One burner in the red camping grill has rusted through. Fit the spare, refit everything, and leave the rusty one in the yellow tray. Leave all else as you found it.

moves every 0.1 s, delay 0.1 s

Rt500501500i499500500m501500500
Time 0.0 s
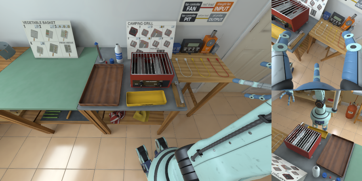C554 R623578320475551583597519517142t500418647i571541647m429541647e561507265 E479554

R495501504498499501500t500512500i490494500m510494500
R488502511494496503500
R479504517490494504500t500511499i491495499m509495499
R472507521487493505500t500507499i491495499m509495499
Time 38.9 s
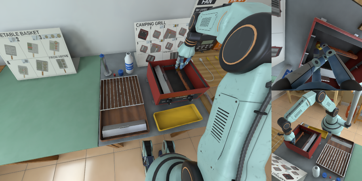C557 R573616375500600501508501400030t500534630i513512655m485506655e560528292 E500557

R496505499499446500500i499500500m500503500
R496505498500442500500
R497505496500442500500m500505501
R497505495499442501500m501505501
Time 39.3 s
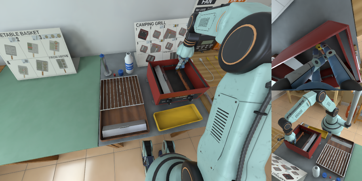C557 R572616374501600501577500436030t500534630i513514656m485505655e559527291 E500557

R498505495499442501500i500498500
R500505495499442501500m500507501
R501505495499443500500i500498500
R501505495499442500500i501499500m499508501
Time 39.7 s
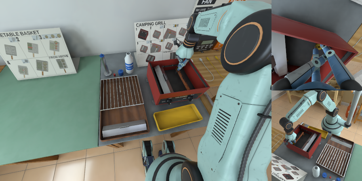C557 R571616372501600500599499514029t500534630i513513656m485505655e559525289 E500557

R502505496499442501500m499508501
R504505497499443501500m499508501
R505505498499443500500i499499499
R505505498499442500500i498500499m499508501
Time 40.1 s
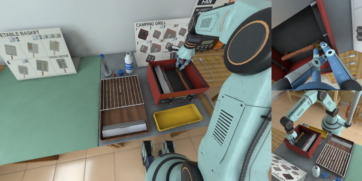C557 R572615370500600501555499583030t500534630i514512656m485507655e559524288 E500557

R505505499499442500500
R505505500499443500500i497500499
R505505502499443500500
R504505503499442500500i496499499
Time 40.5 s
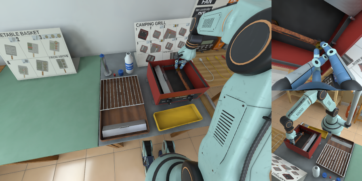C557 R574615370500600501475499597031t500534630i514512655m485508656e560525288 E500557

R504505504499442500500
R503505504499443500500i496500499
R502505505499442500500m499506500
R501505505500442500500i495500499m499506500
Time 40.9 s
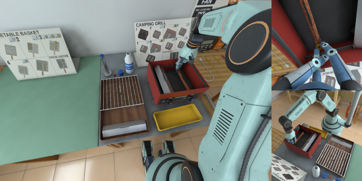C557 R576615371500600500411500545031t500534630i514513655m485509656e560526289 E500557

R500505505500442500500i495499499
R499505505500443499500m500505500
R498505505500443499500m498506501
R497505505500442500500m498506501
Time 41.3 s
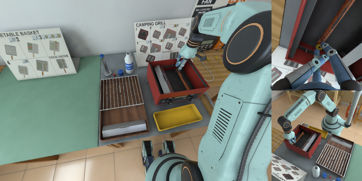C557 R576616373500600500407500463032t500534630i513513655m484509655e560527291 E500557

R496505504500444500500i495498499m497506501
R495503503500447500500i495498499m499505501
R496495502500466500500m499505501
R498486502500486500500m502501500
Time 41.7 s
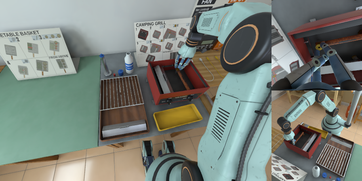C557 R574615374500600500459500409034t500534630i512513655m481514656e560527291 E500557

R499485501i499499500m504495499
R500489500i503500501m504494499
R500494500m503494499
R500498500
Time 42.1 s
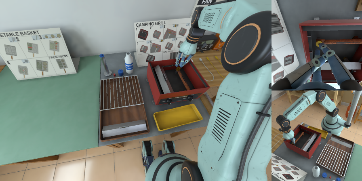C557 R574610374500600500464500407030t500534630i511512655m484510656e560527290 E500557

hold
Ri501501500
R500501500500504500500
R502504499500523500500
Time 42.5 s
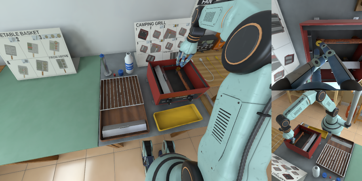C557 R574610374500600500462500407029t500534630i512512655m485508655e560527290 E500557

R503508498500544500500
R503506497500555500500
R502502496500555500500
R502501496500555499500
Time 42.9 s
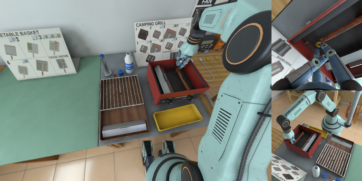C557 R575612373500600500410500457030t500534630i513513655m485508655e560526290 E500557

R501501496500555499500
R500501496500557500500
R499501495500557500500
R498501496500556500500
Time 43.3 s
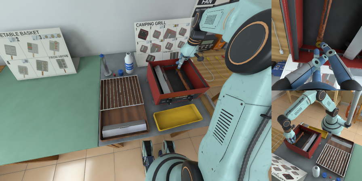C557 R575613371500600500408500539030t500534630i513513655m485508655e560525288 E500557

R497500497500556500500
R497501497500556500500
R496501497500557500500
R496501499500557500500
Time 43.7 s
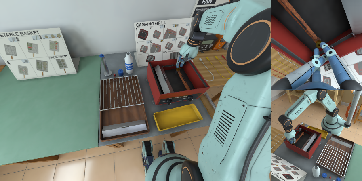C557 R574613370500600500467500594030t500534630i513513655m485508655e560524287 E500557

R496501500500556500500
R496501501500555500500
R496501501500557499500
R496501502500556499500
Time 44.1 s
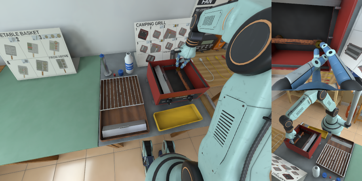C557 R572613370500600500549500587030t500534630i513513655m485508655e559524287 E500557

R497501503501556500500
R498501504501556500500
R498500504500555500500
R499500504500556500500
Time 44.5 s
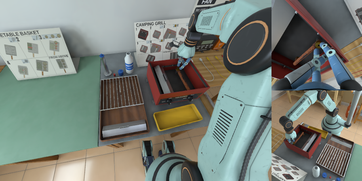C557 R571613371500600500598500522030t500534630i513513655m485508655e559525289 E500557

R500501504501556500500
R501501504501556500500
R502501504500556500500
R503501504500555500500
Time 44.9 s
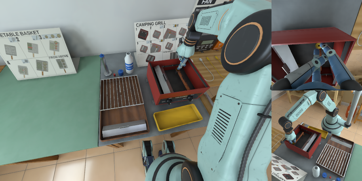C557 R572614373500600500581500442030t500534630i513513655m485508655e559526290 E500557

R503501503500556499500
R503501502500556499500
R504501501500553500500
R503505501500533500500
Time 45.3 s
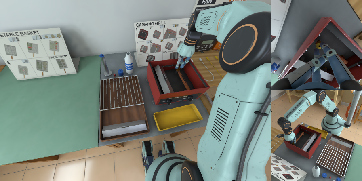C557 R573614374500600500512500401030t500534630i513513655m485508655e560527291 E500557

R501509500500508500500
R498507499500478500500
R496505499500455500500
R496505499500446500500
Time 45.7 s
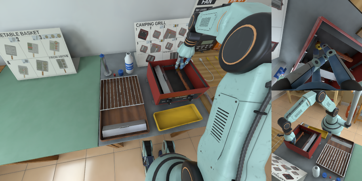C557 R573615374500600500534500406029t500534630i512514655m485505655e559528291 E500557

R496505498500443500500i501498500m500504501
R497505497500442500500
R497505496499443501500m500505501
R498505496499442501500i502497500m500506501
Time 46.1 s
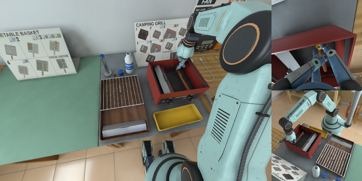C557 R571615373501600500593500463029t500534630i512514655m485505655e559526290 E500557

R500505496499443500500
R501505495500443500500i501496500m499507501
R501505495499442501500i500497500
R502505496499442501500i499497500m503505500
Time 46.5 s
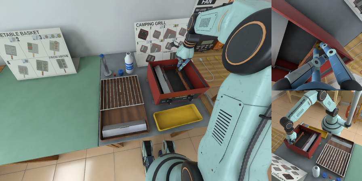C557 R571615371501600501590499544029t500534630i514512655m486507656e559525289 E500557

R503506497499442500500m501505500
R504506498499443500500i500498500
R504506498499442500500i500499500m501505500
R504506499499443500500m498507500
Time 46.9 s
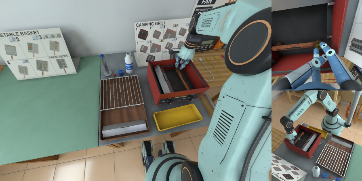C557 R573615370501600501526499597028t500534630i513511655m486507655e559524288 E500557

R505506500498443500500
R505506501498443500500m498507501
R505506502499443500500i500499500m500504500
R504506502499443500500m499502500
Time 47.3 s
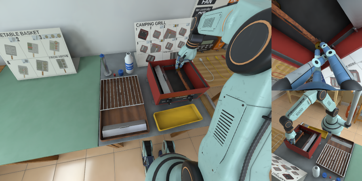C557 R575615370500600501446499584033t500534630i512513655m484514656e560525288 E500557

R504505502499442499500m500496500
R503505503499443499500m501496500
R503505504499443499500m501495500
R502505505499442499500i502495500m501497500
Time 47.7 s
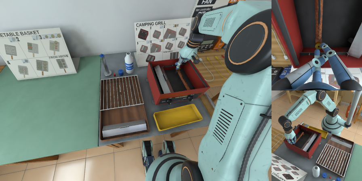C557 R575615372500600501401500515032t500534630i511515655m484511656e561526290 E500557

R501505505500442499500i503494500m501497500
R500505505500443499500m502497499
R499505504500442499500i503493501
R498505504500443500500i504492501
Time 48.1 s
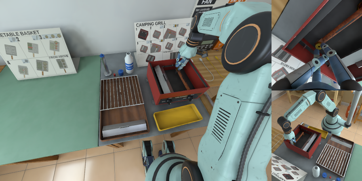C557 R575615373500600500423500436032t500534630i511515655m483508656e561527291 E500557

R498503504500446500500m503498499
R499496503501466500500i503492500
R500488501501487499500i499490499
R500485500i501497500m501500500
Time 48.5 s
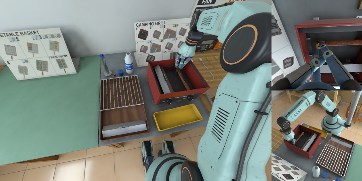C557 R574613374500600500464500407027t500534630i513506655m486507655e560527290 E500557

R499488500500499500500i498503500m499501500
R500494500i498505500
Ri498505500
R500500500i500503500
